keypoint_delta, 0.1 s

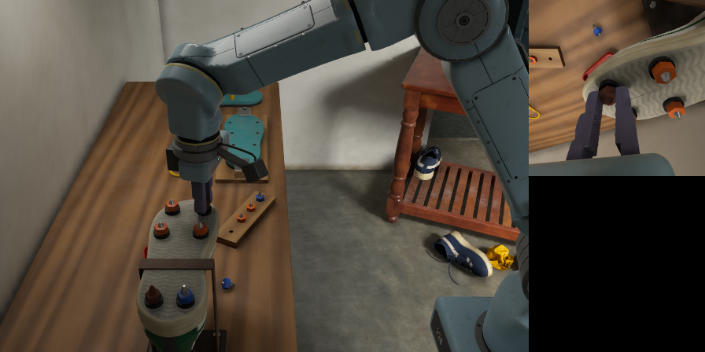R -90 474 642, -1 100 0, -25 0 -97, 15. Camera 681, 0 55 83, 100 -1 0

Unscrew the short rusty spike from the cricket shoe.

R504500499487500487513500517
